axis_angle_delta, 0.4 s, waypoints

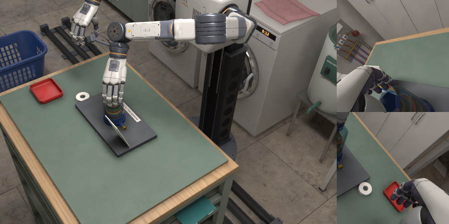R 545 -125 1118, 0 0 -100, 94 34 0, 67, tips 15 6 124, 21 88 125, 4 88 125, -12 89 122, -28 91 109. L 610 155 1063, 0 0 -100, -72 -70 -1, 80, tips 15 1 124, 21 -94 126, 4 -95 125, -13 -95 121, -28 -96 107. Base. Camera 1100 1122 2024, -44 -57 -70, -81 59 3

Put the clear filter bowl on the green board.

right position: 0.0 0.1 0.0; rotation: -0.26 -0.05 -0.96 0.5; gripper: 6.8; thumb: 0.0 -0.1 0.0; index: 0.0 0.1 0.0; middle: 0.0 0.0 0.0; ring: 0.0 0.0 0.0; little: 0.0 0.0 0.0
left position: -0.2 0.0 -0.1; rotation: 0.00 0.01 -1.00 49.4; gripper: 8.1; thumb: 0.0 0.0 0.0; middle: 0.0 -0.1 0.0; ring: 0.0 0.0 0.0; little: 0.0 0.0 0.0
base: 0.0 0.0 0.0
